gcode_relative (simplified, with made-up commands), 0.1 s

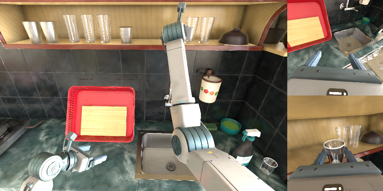R 892 -142 884, 96 -29 -7, -29 -96 0, 57. L 573 227 434, 71 -40 -57, -50 -87 0, 92. Head 2 29. Camera 146 5 960, 87 3 -49, 3 -100 0

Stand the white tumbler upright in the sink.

T1 G91 G1 X16.6 Y4.2 Z-0.6 A0.0 B0.0 C1.7 S54.8
